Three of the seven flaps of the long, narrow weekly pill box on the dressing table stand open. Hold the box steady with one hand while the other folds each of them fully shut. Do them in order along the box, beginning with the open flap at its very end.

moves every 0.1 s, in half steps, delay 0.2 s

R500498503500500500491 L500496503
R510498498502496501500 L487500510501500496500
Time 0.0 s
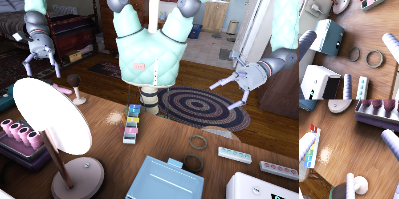C536 R407573395535559427410500457102e402460478 L562574368414542472481524595102e606475433

R523498488504490501476 L466504518502498488494
R545500475507480501500 L433512533504498477500
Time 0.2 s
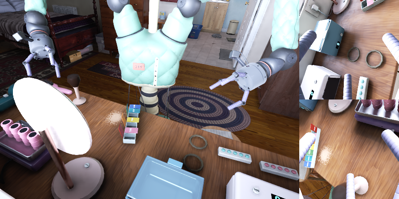C536 R407573395535559427410500457102e402460478 L562574368414542472481524595102e606475433

R565502463512474502476 L407520545504498467491
R579504456513468503500 L388528555505498460500
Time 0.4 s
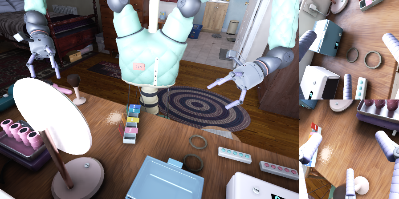C536 R409573393537560429411501454079e402460477 L559574369416545472481524595102e605474433

R585508452515466507476 L382532560506498455489
R588510451514466509500 L382534563507498454500
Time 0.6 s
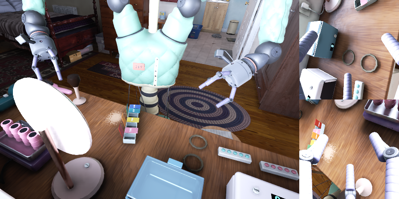C536 R414574390542563435415502447064e403460474 L551576373421554472483524595095e601469434

R589514450514466512474 L383536564507498454496
R589518450512466513500 L385540562506498455500
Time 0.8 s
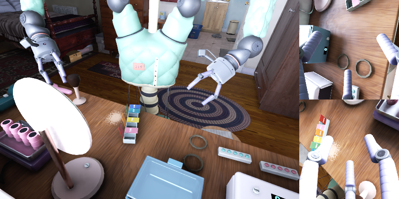C536 R421575386547566442421503439049e404461469 L541579377428564472485525596089e595465435

R591522448510468516472 L386542564506496455497
R592528447510468519500 L387544562506496455500
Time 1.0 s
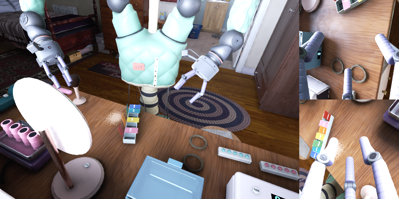C536 R427576383550569448426503433039e406461463 L533582381435571473487525596085e588461436

R593532445509470521478 L389546563506498455500
R593538445508472522500 L389550563506498455500
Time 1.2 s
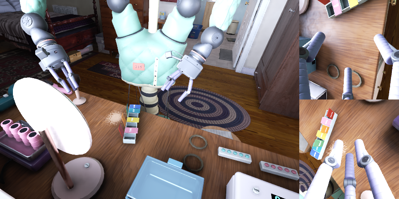C536 R436578377552574457434502425015e409463457 L521586387448581474490525596082e580460436

R595544444505472522500 L389552563506498455500
R593548445502476523500 L396550561506496458500
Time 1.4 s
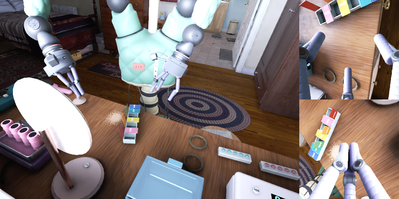C536 R444581372551578464441501419002e412465451 L512590392459588475492524597082e570461438

R587548450500478521500 L404546555507498461500
R573544457499484520500 L423538545506498468500
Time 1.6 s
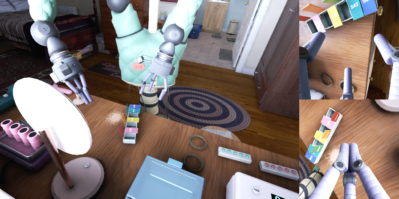C536 R452585367548582469448499415002e417467444 L502595397471593476494523597082e560464440

R555534466497488516500 L439530535502498476500
R536522478 L462518523502498486500
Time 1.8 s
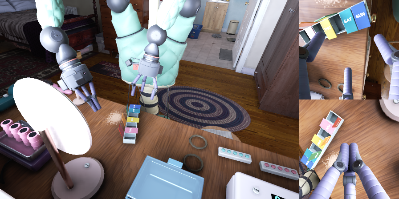C536 R459590363545585472453496412002e422470437 L494599401482596478496521598082e549466439

R521510491499496504500 L480508514501500493500
hold
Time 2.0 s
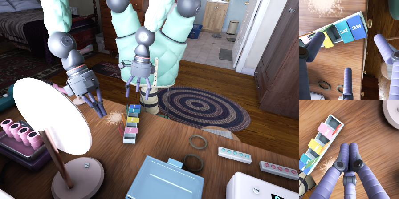C536 R463593360542587473457493410002e426473433 L489602404489597479497521598082e540468438

hold
hold
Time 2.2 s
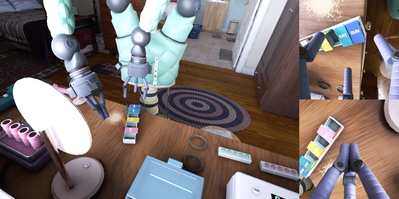C536 R465594359541587473457493410002e428474431 L488603405491597479497521598082e536469438

hold
hold
hold
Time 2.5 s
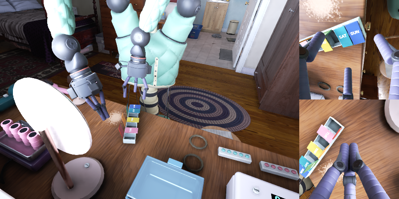C536 R465594359541587474458493410002e428474431 L488603405491597479497520598082e536469437

R502494504 L503496503
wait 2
L502496501
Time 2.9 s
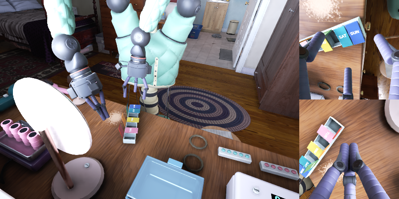C536 R465594359541587474458493410002e428474431 L488603405491597479498520598082e536469437

L502496501
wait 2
R503508503 L503510500
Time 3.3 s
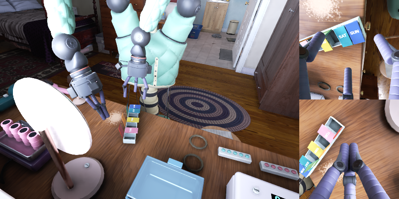C536 R465594359541587474458493410002e428474431 L488602405491597479498520598082e536469437

R507526501 L503532497498504499500
R513546500 L502554491498506499500
R517560499 L502570486498508499500
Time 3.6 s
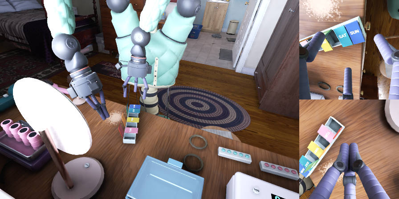C536 R465594359541587474458493410002e428474431 L488603405491597479498521598082e536469437

R521562500 L501572483
R523554501 L500566484498506499500
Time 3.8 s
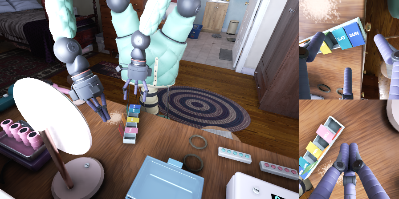C536 R466598359541587474458493410002e428477430 L488607404491597479499521598082e535473436

R521542502 L500550487
R517528501 L499536492
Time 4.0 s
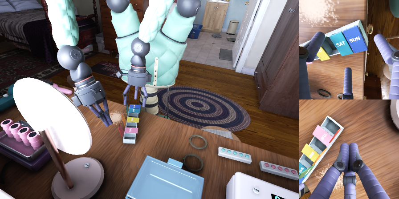C536 R467603359541587474458493410002e429481427 L488613402491597479501521598082e534478433

R512514502 L500520494
hold
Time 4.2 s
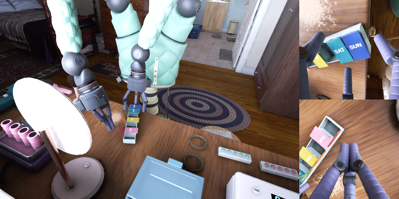C536 R469608359541587474458493410002e430484426 L488619401491597479503521598082e533483432

R504500501
L502498501499500502474
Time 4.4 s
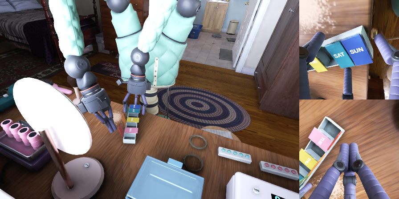C536 R470609359541587474458493410002e430485425 L488621400491597479503521598082e532485431

hold
hold
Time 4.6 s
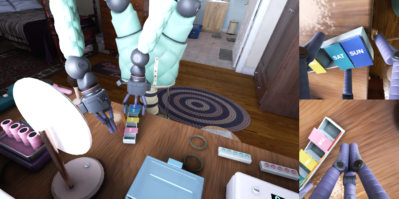C536 R470610359541587474458493410002e430486425 L488621400491597479503521598082e532486431

hold
hold
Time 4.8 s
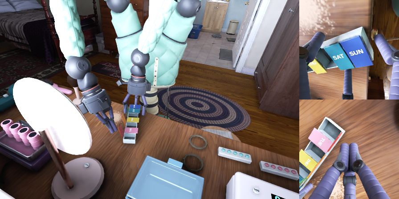C536 R470610359541587474458493410002e431486425 L488622400491597479503522598082e533486431

hold
hold
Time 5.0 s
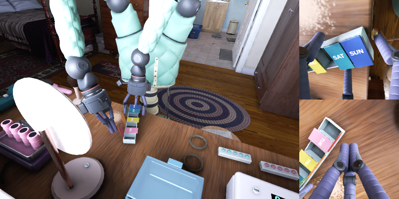C536 R470610359541587474458493410002e431486425 L488622400491597479503522598078e533486431

hold
hold
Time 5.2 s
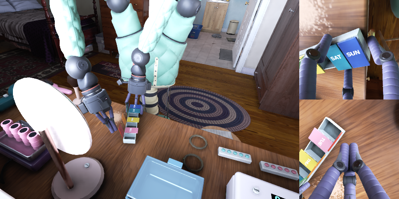C536 R470610359541587474458493410002e431486425 L488621401490597479503521598061e533485431

hold
L501498496498500499505
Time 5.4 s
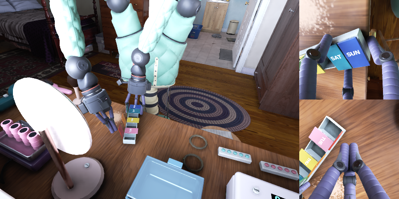C536 R470610359541587474458493410002e431486425 L488621401490597480503521598060e533485431

hold
hold
hold
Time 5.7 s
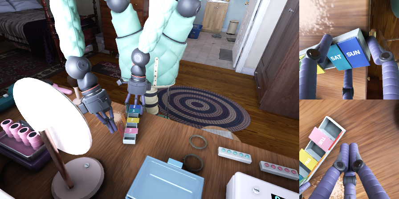C536 R470610359541587474458493410002e431486425 L488621401490598480503520598060e533485430

hold
hold
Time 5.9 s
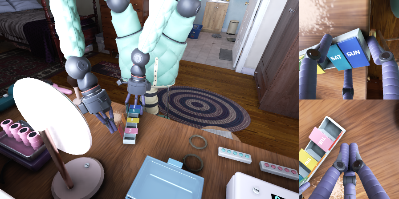C536 R470610359541587474458493410002e431486424 L488621401491598480503520598060e532485430

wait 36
R524490499
R547484497499502502500
R566486496
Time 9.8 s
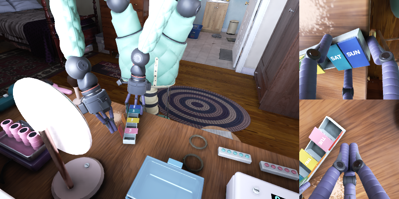C536 R470610359541587474458493410002e431486425 L488621401491598480503520598060e532485430

R572496495
R572510495
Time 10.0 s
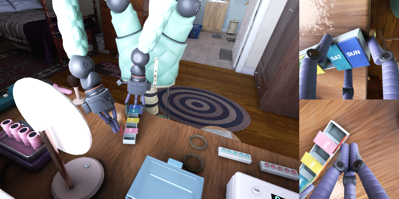C536 R475609358541587473457492410002e432485424 L488621401491598480503520598060e532485430

R568522494
R556528495
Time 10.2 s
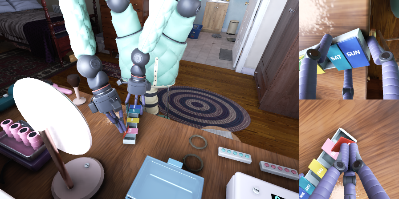C536 R481609358540587473457492410002e436485423 L488621401491598480503520598060e532485430

R544532498
R527532499
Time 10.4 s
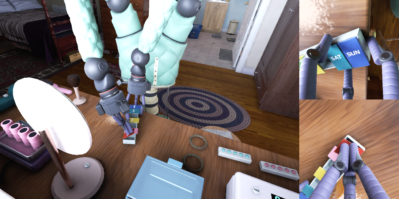C536 R486611357540587473457492410002e440486421 L488621401491598480503520598060e532485430

R516532500
R507528501 L500498497497500500500
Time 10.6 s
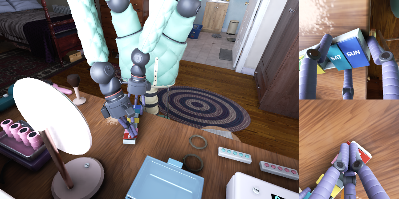C536 R490614357540587473457492410002e443489420 L488621401491598480503520598060e532485430

R506530502
R506530502
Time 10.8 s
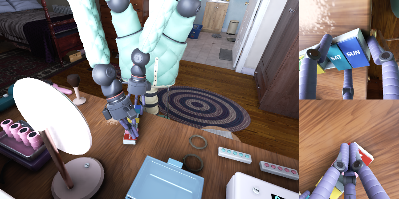C536 R490615357540587473457492410002e444490419 L488621401491598480503520598060e533485430

R501500498500500500510 L501498498500500500500
R500498500500500500504
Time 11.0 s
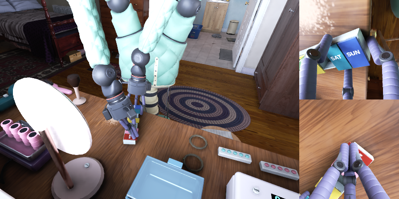C536 R490615357540587473457492410002e444491419 L488621401491598480503520598060e533485430

hold
hold
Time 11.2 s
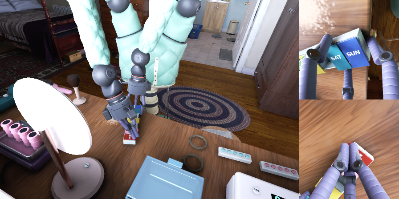C536 R490615357540587473457492410002e444491419 L488621401490598480503520598060e533485430

hold
R489474501500500500495
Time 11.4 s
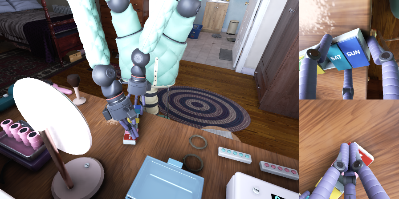C536 R490615357540587473457492410002e444490419 L488621400490598481503519598060e533485430

R475450502
R442436506
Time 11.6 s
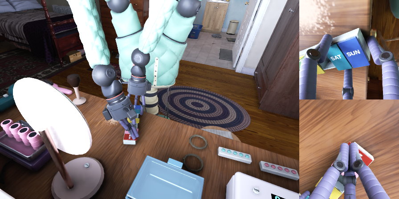C536 R490615357540587473457492410002e444490419 L488621400490598481503519598060e533485429

R416442516
R397466539500498500500
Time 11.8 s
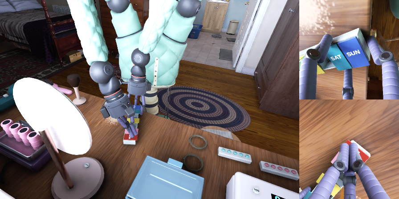C536 R488611356540587473457492410002e442488420 L488621400490598481503519598060e533485430

R397486560
R433500582
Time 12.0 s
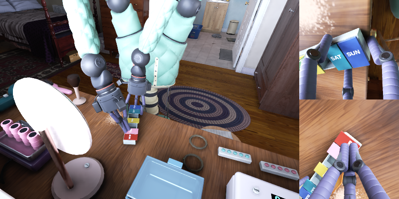C536 R480606358540587473457492410002e438484423 L488621400490598481503519598060e533485430

R479502587
R527496564
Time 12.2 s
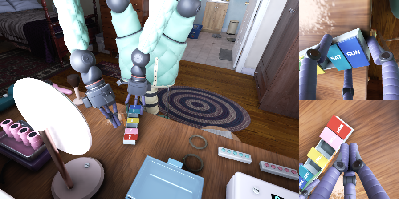C536 R472606363541587473457492410002e432481427 L488621400491598481503519598060e533485430

R554488535502500501500
R569488511506498500500
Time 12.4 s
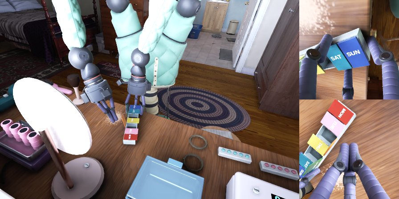C536 R470606370541587473457492410002e429479430 L488621400491598481503519598060e533485430

R574498499508498499500
R574512497510498501500
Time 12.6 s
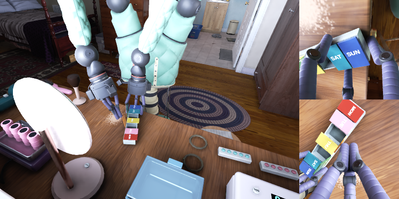C536 R475605372541587473457492410002e431478431 L488621400491598481503520598060e533485430

R568524494508498499500
R555530497508498499500
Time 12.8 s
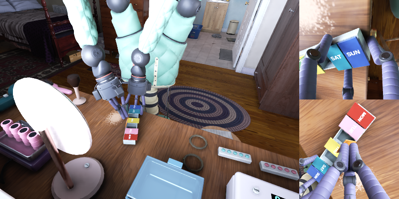C536 R481605372541588476458495409002e434477429 L488621400490598481503520598060e533485430

R541532498506498500500
R527530499
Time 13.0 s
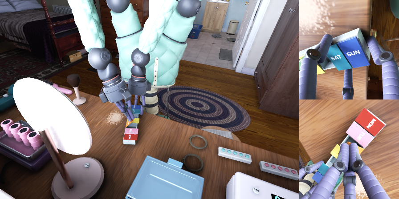C536 R485607372541589478458497409002e438479426 L488621400490598481503520598060e533485430

R516528500
R507522501
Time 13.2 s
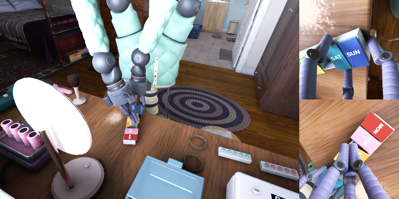C536 R490610371541589481459499409002e441481424 L488621400490598481503520598060e533485430

R504516501500500500500
R502508501
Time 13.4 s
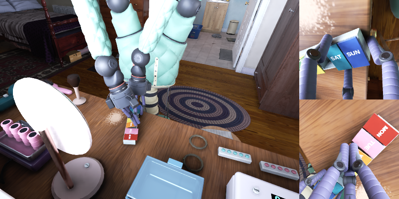C536 R491613371541589481459499409002e442483422 L488621400490598481503520598060e533485430

hold
hold
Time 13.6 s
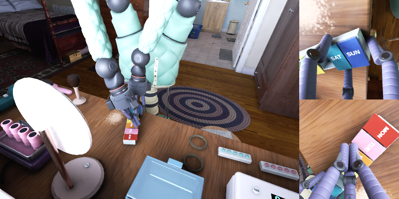C536 R491614371541589481459499409002e442485422 L488621400490598481503520598060e533485430

R500506503
R500510503
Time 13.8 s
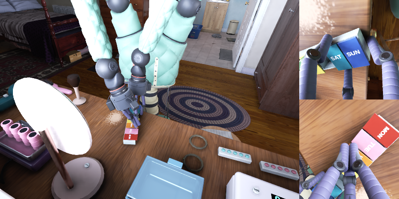C536 R491614371541589481459499409002e442485421 L488621400490598481503520598060e533485430

hold
hold
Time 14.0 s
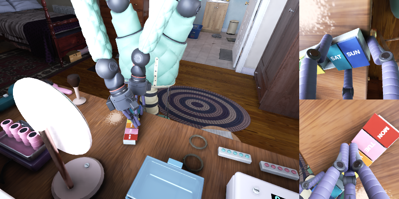C536 R491615371541589481459499409002e442485421 L488621400490598481503519598060e533485430

hold
hold
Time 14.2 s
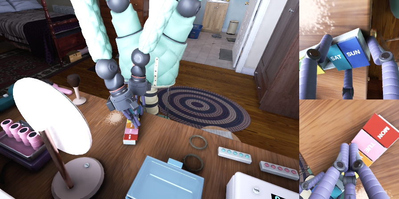C536 R491615371541589481459499409002e442486421 L488621400490598481503519598060e533485429

hold
R487476502501500498500
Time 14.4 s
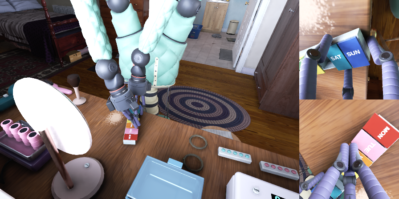C536 R491615371541589481459500409002e442486421 L488621400490598481503519598060e533485429

R471450504503500497500
R440434507505498494500
